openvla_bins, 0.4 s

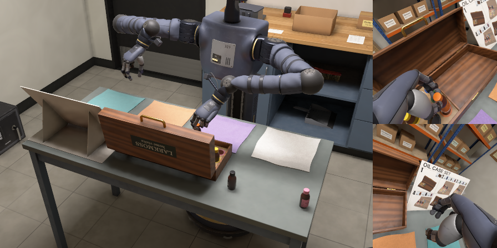R -231 -215 1771, 2 83 56, -87 29 -41, 30, tips 15 24 125, 24 70 126, 6 70 126, -10 40 66, -22 39 59. L 49 5 1676, -20 67 71, 71 -40 58, 13, tips 15 -32 124, 24 -61 125, 7 -59 126, -10 -43 56, -22 -42 50. Base. Camera 1885, -1 -83 -56

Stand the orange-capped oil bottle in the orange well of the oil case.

128 128 128 128 128 128 80 128 128 128 128 128 128 128 128 128 128 128 128 128 128 128 127 136 133 128 128 128 1 128 128 128 128 128 128 128 128 128 128 128 128 128 128 128 128 128 128
